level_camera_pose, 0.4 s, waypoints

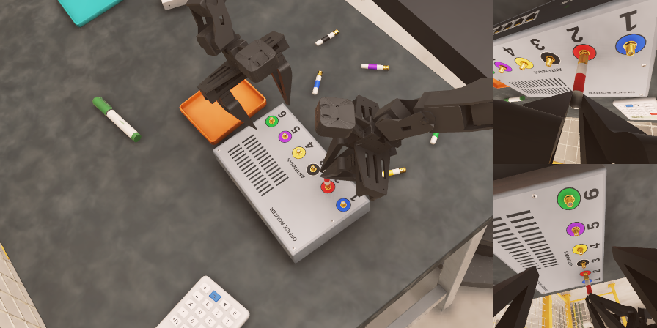R -113 806 523, 32 85 -41, 80 -1 59, 66. L -30 817 413, -70 71 0, -2 -2 -100, 7. Camera 916, -16 87 47, 98 18 0
R472701381532585459580499559066 L493704353430571500498498400007

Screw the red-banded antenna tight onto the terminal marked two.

R472701381532585458580499559065 L493704353437571531452496412003
